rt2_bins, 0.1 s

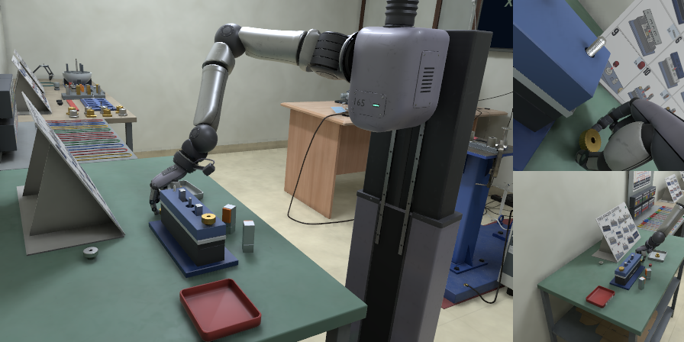R 450 -323 15, 0 0 -100, 94 -35 0, 17, tips 13 19 104, 13 60 106, 6 38 53, -9 36 47. Base. Camera 886 547 436, -61 -73 -31, -78 63 5

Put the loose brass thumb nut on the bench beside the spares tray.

0 128 128 128 128 128 128 176 128 128 128 128 128 128 128 129 130 128 128 130 128 128 128
